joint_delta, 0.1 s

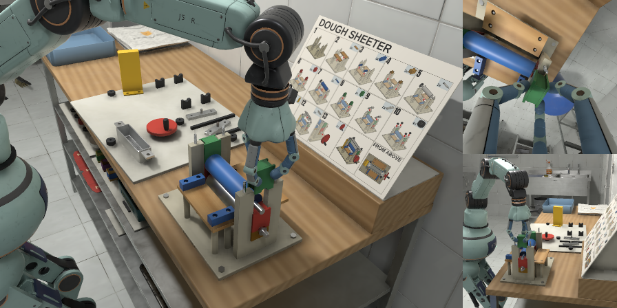R joints 53 45 49 8 82 39, 395 -504 214, 3 3 -100, -6 -100 -3, 30, tips 0 -27 147, 17 10 146, -19 11 146. Torso joints 280. Base. Camera 13 -978 660, 46 69 -56, 84 -54 2

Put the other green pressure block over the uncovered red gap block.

R500501507500493500485t500509497i500496499m505492497
